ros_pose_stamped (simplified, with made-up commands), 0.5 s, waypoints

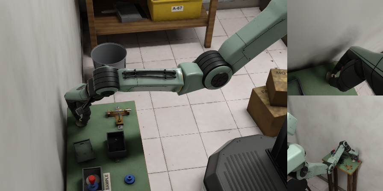R 822 -18 26, 0 0 -100, 60 -80 0, 2, tips 20 41 149, 21 71 150, 8 53 89, -14 49 80. Base. Camera 784 837 932, -15 -70 -69, -98 21 0
pose: {position: {x: 0.8218, y: -0.0175, z: 0.0256}, orientation: {x: 0.949, y: 0.314, z: 0.001, w: 0.001}}
gripper: {position: 0.0017}
thumb: {thumb_x: 0.0195, thumb_y: 0.0411, thumb_z: 0.1487}
index: {index_x: 0.0214, index_y: 0.0710, index_z: 0.1501}
middle: {middle_x: 0.0080, middle_y: 0.0527, middle_z: 0.0891}
ring: {ring_x: -0.0135, ring_y: 0.0487, ring_z: 0.0795}
base: {forward: 0.0000, left: 0.0000, turn_left: 0.000}

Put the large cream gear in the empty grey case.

pose: {position: {x: 0.7973, y: 0.0119, z: 0.0541}, orientation: {x: 0.949, y: 0.314, z: 0.001, w: 0.001}}
gripper: {position: 0.0000}
thumb: {thumb_x: 0.0205, thumb_y: 0.0471, thumb_z: 0.1477}
index: {index_x: 0.0224, index_y: 0.0650, index_z: 0.1491}
middle: {middle_x: 0.0080, middle_y: 0.0520, middle_z: 0.0813}
ring: {ring_x: -0.0135, ring_y: 0.0487, ring_z: 0.0726}
base: {forward: -0.0001, left: 0.0000, turn_left: 0.000}
